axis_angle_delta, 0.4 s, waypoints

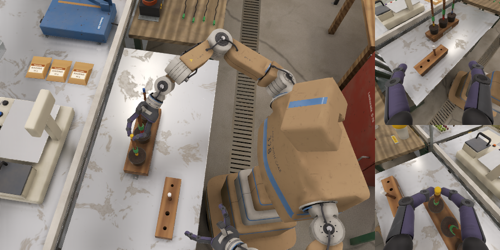R 623 -160 280, 59 49 -64, 65 -76 0, 9, tips 0 -13 146, 0 13 146. L 392 189 284, 40 -68 -61, -86 -51 0, 126, tips 0 75 146, 0 -74 147. Base. Camera 520 392 1387, -9 -46 -88, -99 12 4

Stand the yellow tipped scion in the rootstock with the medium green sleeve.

right position: 0.0 0.0 0.0; gripper: 1.8; thumb: 0.0 -0.4 0.0; index: 0.0 0.5 0.0
base: 0.0 0.0 0.0
